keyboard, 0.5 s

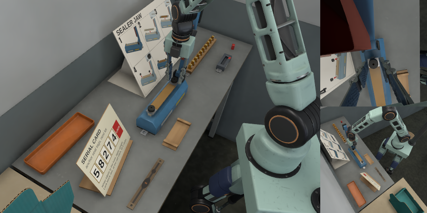R 116 726 856, 1 100 1, 92 -1 -39, 34. Base. Camera 841, 6 72 69, 100 -8 0

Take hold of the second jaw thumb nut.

> q60
